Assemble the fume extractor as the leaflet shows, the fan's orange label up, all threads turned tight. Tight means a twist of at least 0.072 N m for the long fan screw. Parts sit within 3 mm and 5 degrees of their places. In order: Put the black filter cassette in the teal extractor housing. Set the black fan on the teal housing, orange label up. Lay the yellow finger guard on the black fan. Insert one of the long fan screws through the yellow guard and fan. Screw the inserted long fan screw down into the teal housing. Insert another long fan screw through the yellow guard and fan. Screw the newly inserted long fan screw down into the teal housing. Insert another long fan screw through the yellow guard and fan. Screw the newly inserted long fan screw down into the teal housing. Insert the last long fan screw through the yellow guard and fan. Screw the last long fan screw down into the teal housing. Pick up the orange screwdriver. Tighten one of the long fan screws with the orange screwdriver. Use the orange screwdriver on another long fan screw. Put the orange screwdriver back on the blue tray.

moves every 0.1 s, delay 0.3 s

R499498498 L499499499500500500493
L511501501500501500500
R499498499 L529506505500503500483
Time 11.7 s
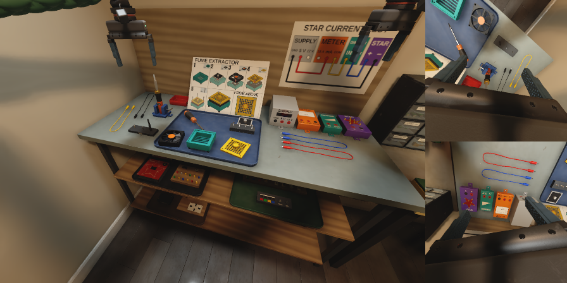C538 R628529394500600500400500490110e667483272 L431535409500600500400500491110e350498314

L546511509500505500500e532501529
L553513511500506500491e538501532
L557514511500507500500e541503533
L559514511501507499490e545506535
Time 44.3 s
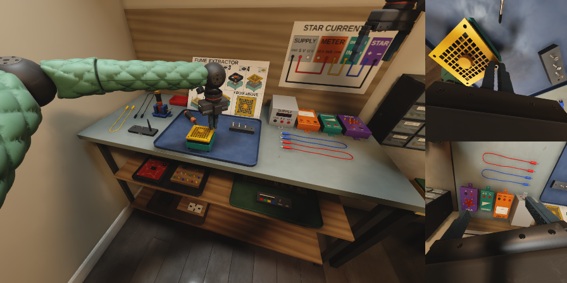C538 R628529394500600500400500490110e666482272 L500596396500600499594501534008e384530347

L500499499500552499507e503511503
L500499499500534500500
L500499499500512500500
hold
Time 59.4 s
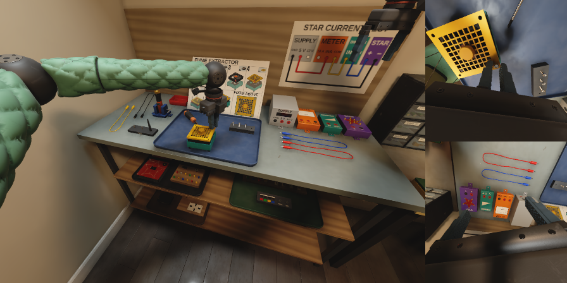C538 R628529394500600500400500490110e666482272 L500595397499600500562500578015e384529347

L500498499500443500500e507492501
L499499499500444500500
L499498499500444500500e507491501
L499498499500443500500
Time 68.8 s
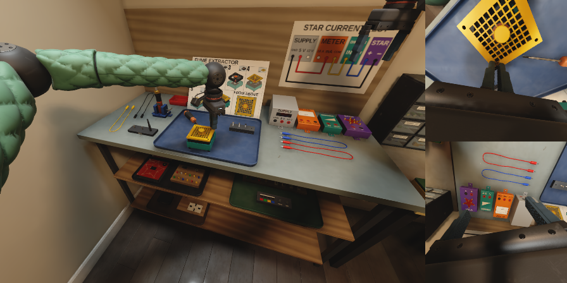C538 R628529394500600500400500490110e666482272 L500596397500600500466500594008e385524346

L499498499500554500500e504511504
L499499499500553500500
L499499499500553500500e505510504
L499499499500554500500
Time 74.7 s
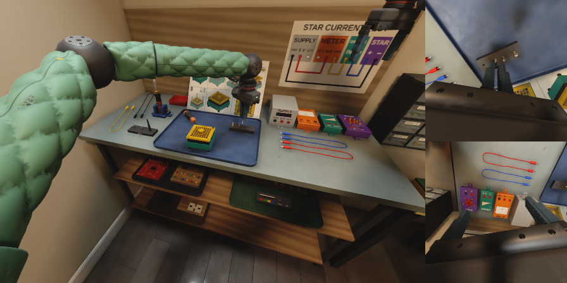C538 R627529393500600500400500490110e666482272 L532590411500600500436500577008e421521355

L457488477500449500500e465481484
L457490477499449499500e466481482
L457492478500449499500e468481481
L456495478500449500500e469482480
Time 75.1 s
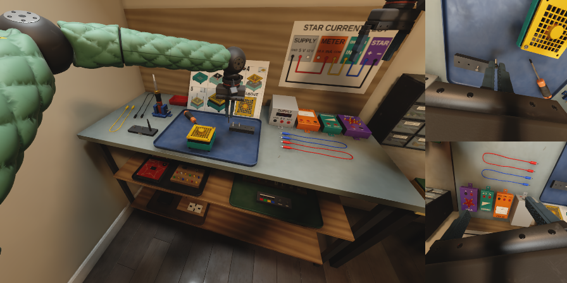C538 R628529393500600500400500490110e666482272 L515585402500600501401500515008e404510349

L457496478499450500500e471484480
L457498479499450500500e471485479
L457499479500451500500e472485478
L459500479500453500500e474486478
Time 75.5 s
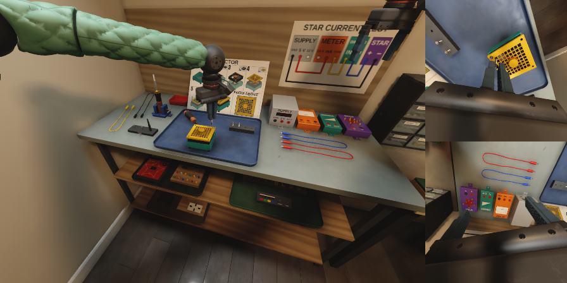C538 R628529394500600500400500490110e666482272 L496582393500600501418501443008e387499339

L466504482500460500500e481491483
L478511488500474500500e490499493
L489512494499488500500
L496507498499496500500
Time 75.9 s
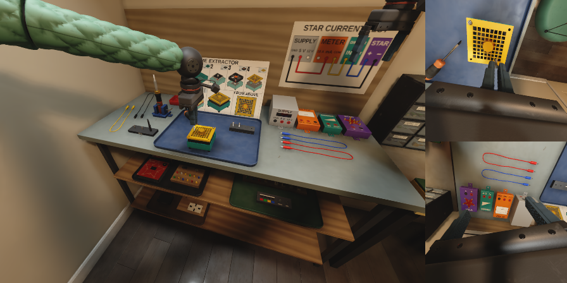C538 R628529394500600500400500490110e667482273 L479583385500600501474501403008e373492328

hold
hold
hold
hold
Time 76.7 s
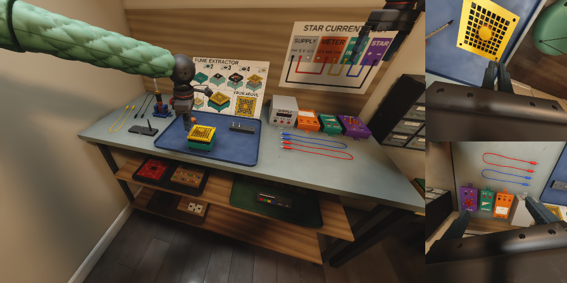C538 R628529394500600500400500490110e667483273 L475587383500600500491500400008e370491325

L499504499
L499505498
L499503498
hold
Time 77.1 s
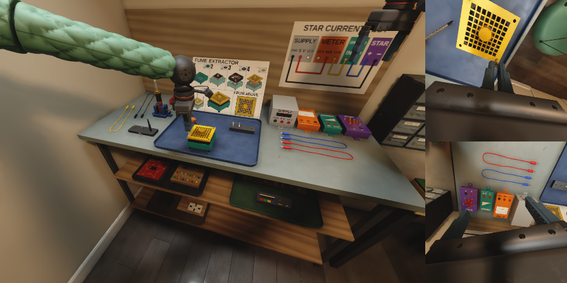C538 R628529394500600500400500490110e666482273 L475588383500600500491500400008e370492326

hold
L499504499
L499510499
L499513499
L500511499501503500500
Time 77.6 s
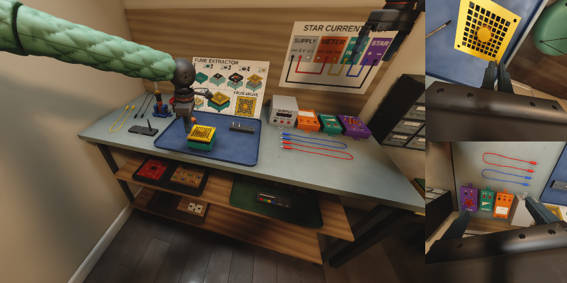C538 R628529394500600500400500490110e667482273 L475590383500600500491500400008e370492326

L500505499501523500500e502513508
L499500499500544500500e498517507
L499500499500555500500
L499500499500556500500e495522508
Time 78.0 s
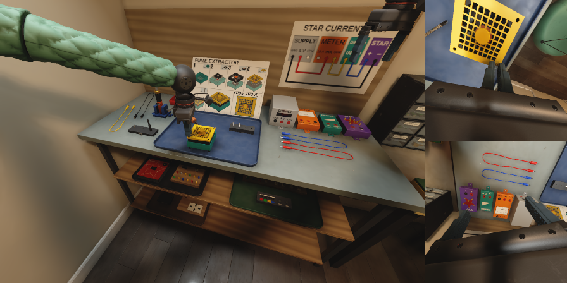C538 R628529394500600500400500490110e667482273 L475595383500600500490500401008e370495328

L500500499500556500500
L500500499500557500500e497520508
L500500499500558500500
L500500499500557500500e498519507
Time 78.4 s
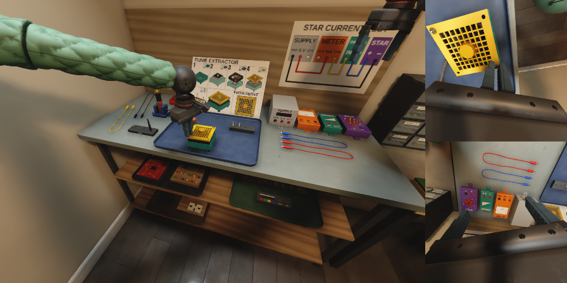C538 R628529394500600500400500490110e666482273 L475595383500600500427500432008e367501329

L500500499500557500500
L500500499500557500500e499518506
L500500499500558500500
L500500499500557500500e500516506
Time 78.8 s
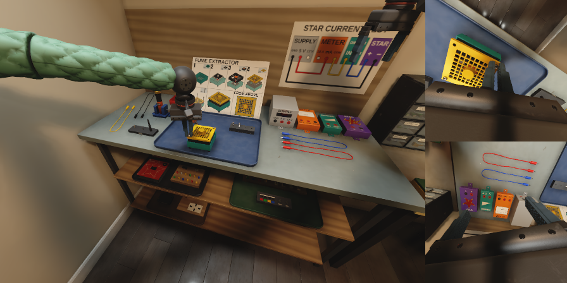C538 R628529394500600500400500490110e667483273 L475595383500600500400500509008e364508330

L500500499500556500500
L500499499500557500500e500517506
L500499499500557500500e500515505
L500499499500558500500
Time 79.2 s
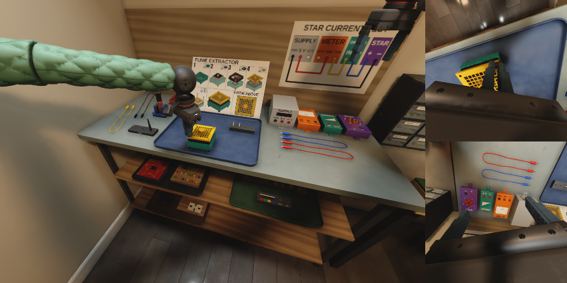C538 R628529394500600500400500490110e667482273 L475595383500600500440500580008e363514331

L500499499500557500500e501515505
L500499499500556500500
L500499499500555500500e501514505
L500499499500557500500e502512505
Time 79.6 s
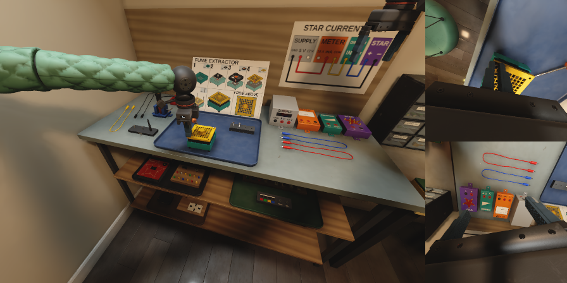C538 R628529394500600500400500490110e667483273 L475595383500600500520500598008e361520332

L500499499500556500500
L500499499500557500500e501513504
L499499499500556500500e503509504
L499499499500556500500
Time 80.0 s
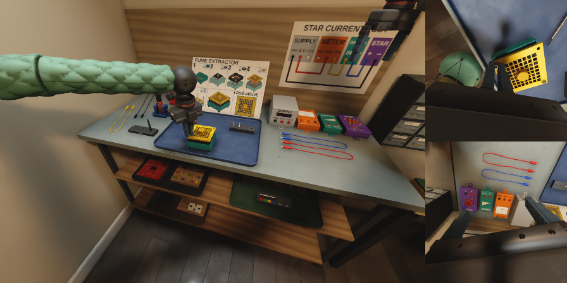C538 R628529394500600500400500490110e667482273 L475595383500600500586500551008e360524333

L499499499500557500500e502512504
L499499499500553500507
L499499499500533500500
hold
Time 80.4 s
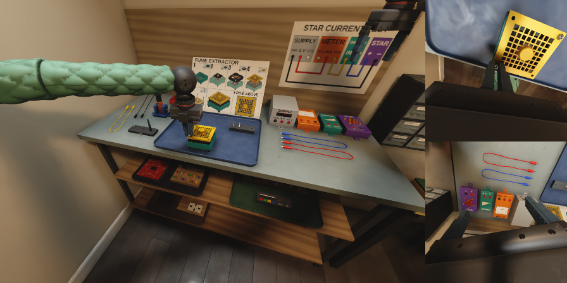C538 R628529394500600500400500490110e667483273 L475595383500600500596500471008e360528333

hold
hold
hold
L499499499500477500500e505498503
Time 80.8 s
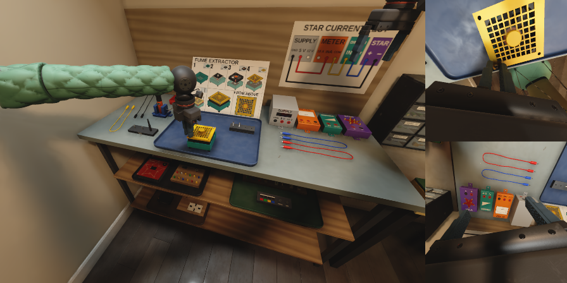C538 R628529394500600500400500490110e667482272 L475595383500600500569500428015e359530334

L499499499500454500500e504494502
L500498499500444499500
L500498499500443499500e505494502
L499499499500443500500
L499498499500444500500e506492502
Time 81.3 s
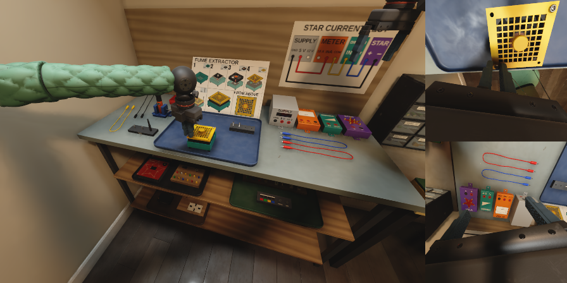C538 R628529394500600500400500490110e667482272 L475596383499600500589500454015e360529333

L500498499500444500500
L499498499500444500500e506492502
L499499499500444500500
L499498499500444500500e506492502
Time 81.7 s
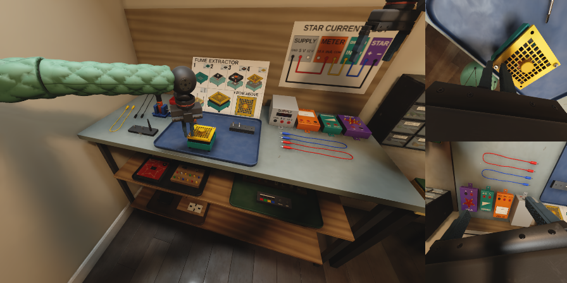C538 R628529394500600500400500490110e667482272 L475595383500600500593500536015e360525333

L499499499500444500500
L500498499500444500500e506492502
L499499499500443500500
L499498499501443500500e507489501
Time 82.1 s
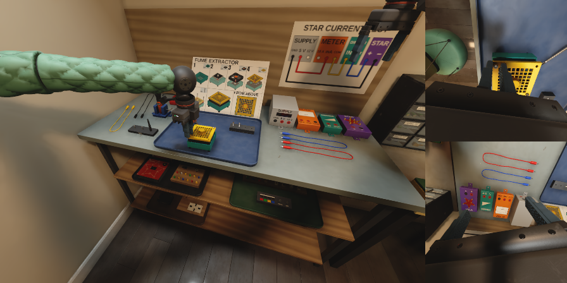C538 R628529394500600500400500490110e667482273 L475595383500600500536500593015e361520332

L499499499500443500500
L499498499500443500500e506490501
L499499499500443500500e507489501
L499498499500444500500
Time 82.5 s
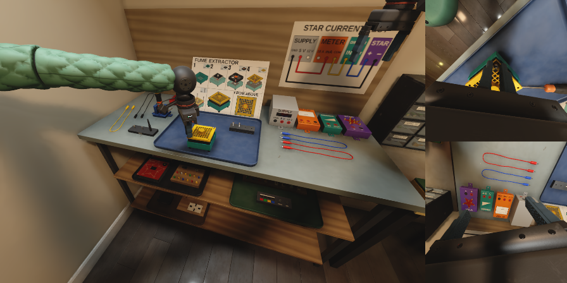C538 R628529394500600500400500490110e667482272 L475595383500600500456500590015e362516332

L500498499500443500500e508488501
L500499499500443500500
L499498499501444500500e509488501
L499499498501444499500e509487500
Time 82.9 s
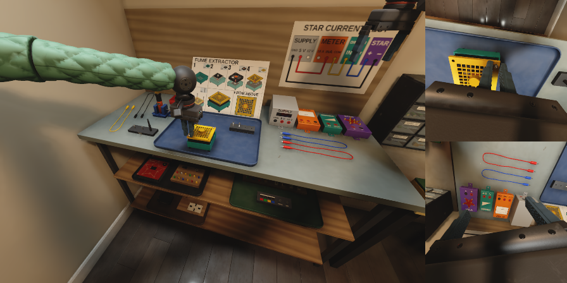C538 R628529394500600500400500490110e667482273 L475595383500600500404500528015e364510331

L499498499501443499500
L499498499500443500500e511487501
L499499499500444500500
L500498499500448500500e513486501
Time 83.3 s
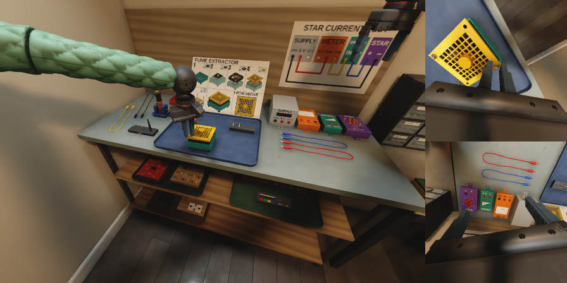C538 R628529394500600500400500490110e667482272 L475595383500600500415500447015e366503329

L499498499500468500500
L499498499500487500500
hold
L499499499500500500485
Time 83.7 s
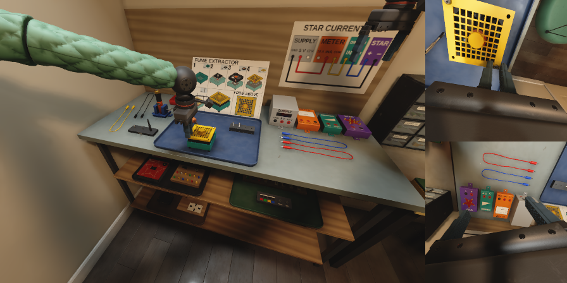C538 R628529394500600500400500490110e667482273 L475595383500600500480500402015e370496328

hold
hold
hold
L500498499501504499500
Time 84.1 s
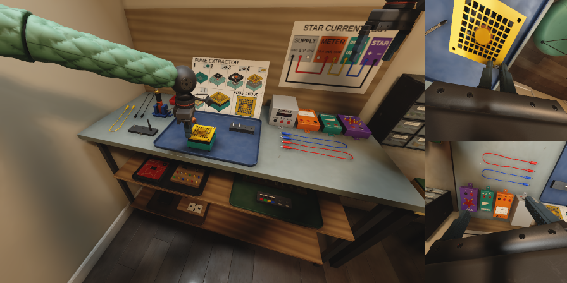C538 R628529394500600500400500490110e666482273 L475595383500600500492500400015e370495328

L500498499500523499500
L499499499500544500500e496518507
L499499499500555500500
L500498499500557500500e496520508
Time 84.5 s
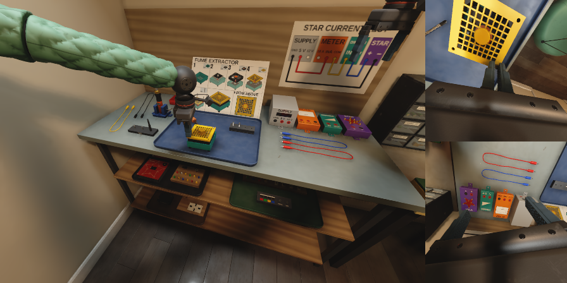C538 R628529394500600500400500490110e666482273 L475595383500600500489500401008e370495328

L500499499500556500500
L499499499500556500500e497519507
L499499499500556499500
L499498499500556500500e498518506
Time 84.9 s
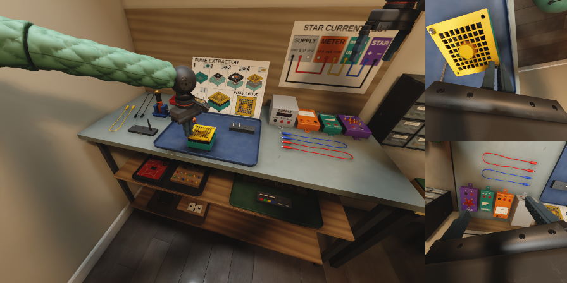C538 R628529394500600500400500490110e667482273 L475595383500600500426500433008e367502329

L499499499500556500500
L500498499500557500500e500516506
L500499499500557500500
L500498499500557500500e500515506
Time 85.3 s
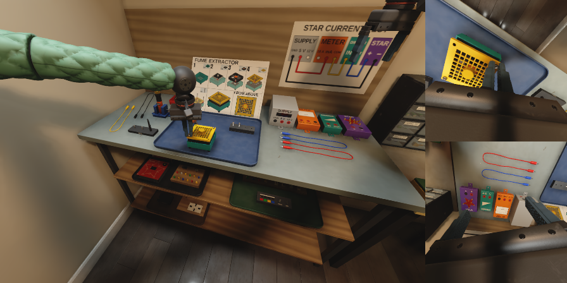C538 R628529394500600500400500490110e667482272 L475595383500600500400500509008e364509330

L499499499500556500500
L499499499500557500500e500514505
L499499499500556500500
L500498499500556500500e501513505
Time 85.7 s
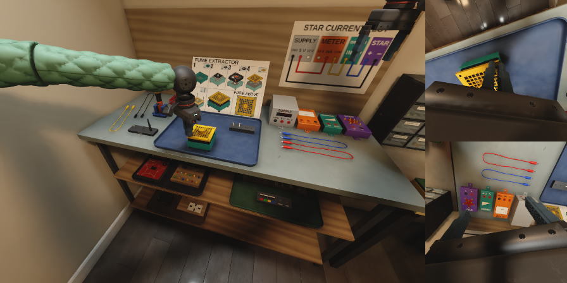C538 R628529394500600500400500490110e667482272 L475595383500600500440500580008e362515332

L500499499500556499500
L500499499500556499500e501512504
L499499499500557500500
L500498499501556500500e503512505
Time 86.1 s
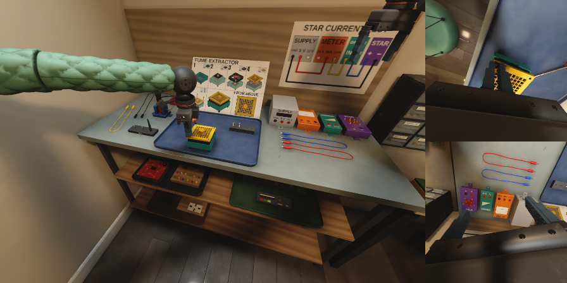C538 R628529394500600500400500490110e667483272 L475595383499600500520501598008e361520332

L500499499500557500500
L500499499500557500500e503512505
L499499499500558499500
L500498499500556499500e500512503
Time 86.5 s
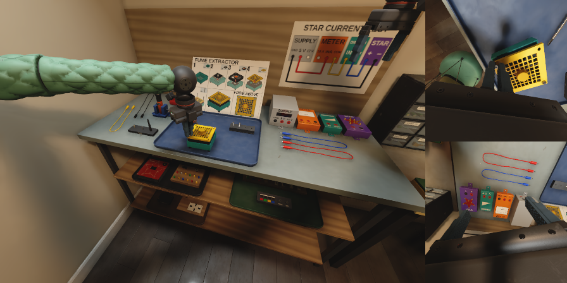C538 R628529394500600500400500490110e667482272 L475595383500600500586501552008e360524333

L499499499500557500500e503509504
L500499499500553500510
L500499499500534500507
hold
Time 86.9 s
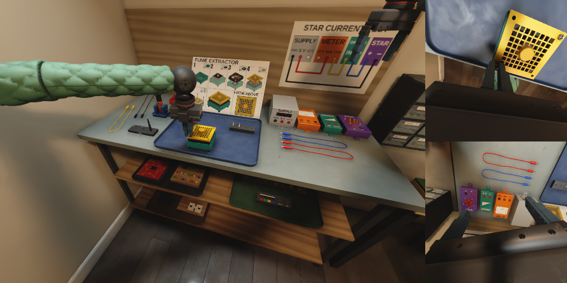C538 R628529394500600500400500490110e667482272 L475595383500600500596500471008e360528333

hold
hold
hold
L499498499500477499500e504497502
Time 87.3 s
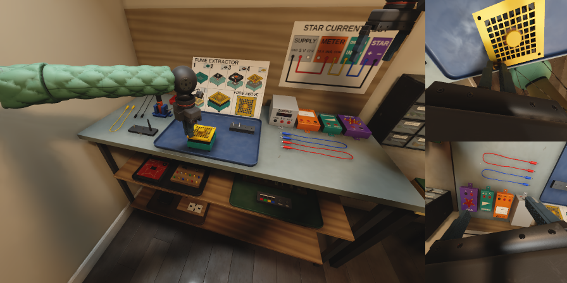C538 R628529394500600500400500490110e667482272 L475595383499600500569500428015e360530334

L499498499501454499500
L499498499501444500500e505493502
L499499499500443500500
L499498499500444500500e505494502
L499499499500444500500
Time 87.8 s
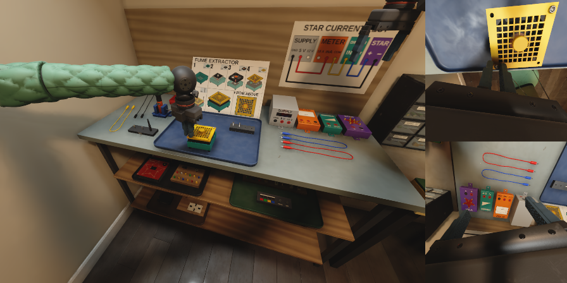C538 R628529394500600500400500490110e667482272 L475595383500600500589500454015e359529333

L500498499500444500500e505493502
L500499499500444500500
L499498499500444500500e505493502
L499499499500443500500e505490501
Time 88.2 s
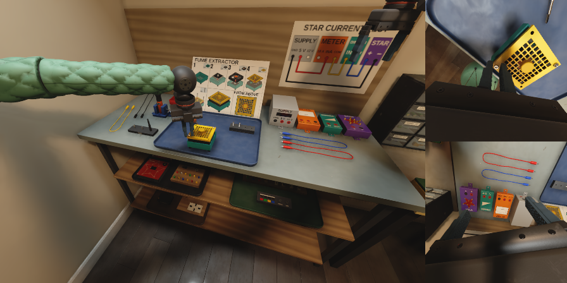C538 R628529394500600500400500490110e667482273 L475595383500600500594500535015e360525333

L499498499501442500500
L500499498501442500500e506492502
L499498499500443500500
L499498499500445499500e506491501
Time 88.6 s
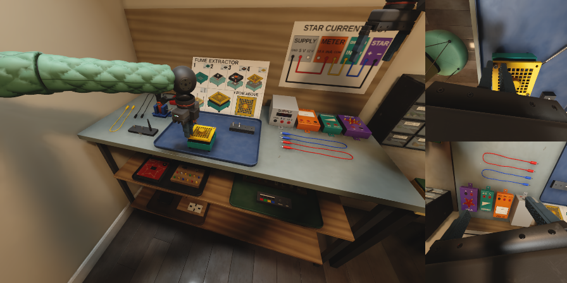C538 R628529394500600500400500490110e667482272 L475595383500600499538501593015e361521332

L499499499500444499500
L499498499500443500500e507490501
L499498499500443500500
L499499499500443500500e509489502
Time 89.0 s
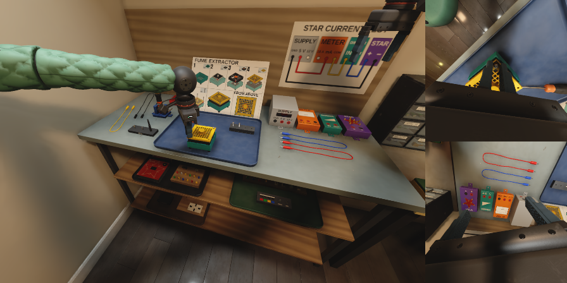C538 R628529394500600500400500490110e667483273 L475596383500600500456500590015e362516332

L499499499500444500500
L500498499500443500500e509489502
L500499499500443500500e509487501
L499498499501443500500
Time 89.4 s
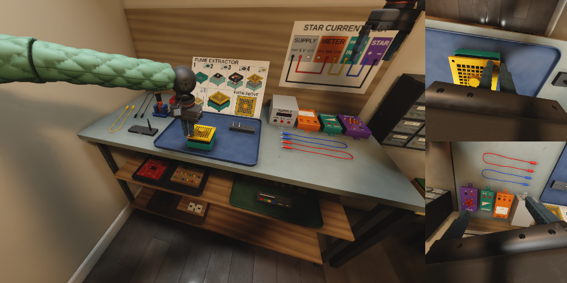C538 R628529394500600500400500490110e667482273 L475595383500600500404500528015e364510331

L499498499501444500500e508488500
L499498499500444500500e511487501
L499499499500444500500e512485501
L499499499500447500500
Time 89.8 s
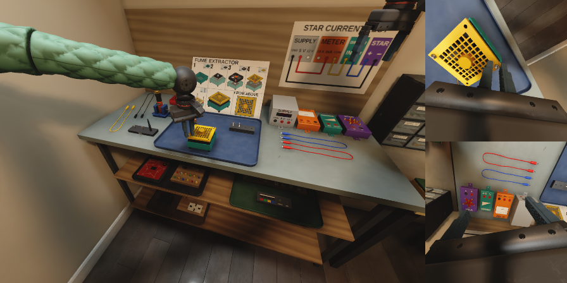C538 R628529394500600500400500490110e667482273 L475596383500600500415500447015e366504330

L499499499501466500500
L499498499
L499499498500498499500
L499499499500500499485
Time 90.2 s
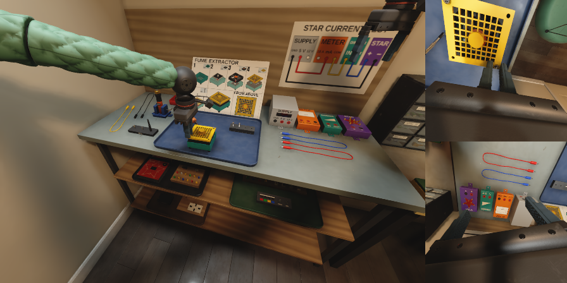C538 R628529394500600500400500490110e667483273 L475596383500600499480499402015e369497329

L499499499
hold
hold
L500498499500504500500
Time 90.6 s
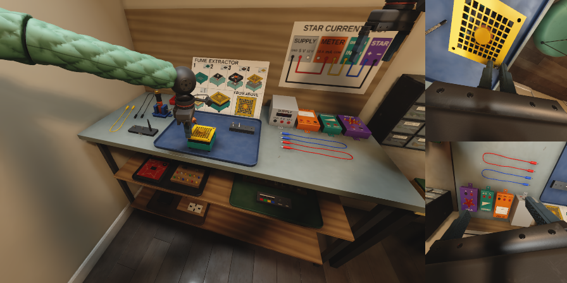C538 R628529394500600500400500490110e667482273 L475596383500600500492500400011e369497328

L500499499500523500500e502509506
L499499499500544500500
L499499499500555500500e497521508
L499499499500557500500
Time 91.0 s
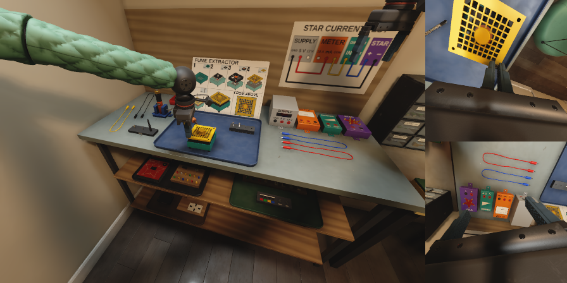C538 R628529394500600500400500490110e667483273 L475596383500600500490500401007e369497328

L500499499500557500500e497520507
L500499499500557500500
L500499499500556500500e498518507
L499498499500557500500
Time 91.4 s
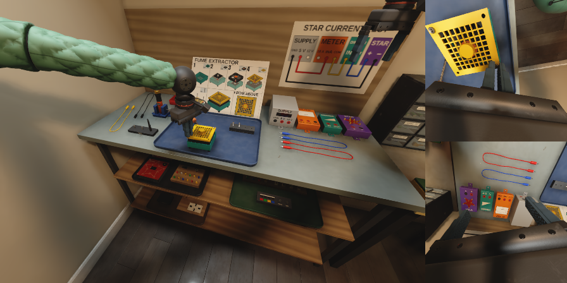C538 R628529394500600500400500490110e666482273 L475595383500600500426500433007e366503329

L499499499500556500500e499517506
L499499499500556500500
L500498499500557500500e500516506
L500498499500557500500
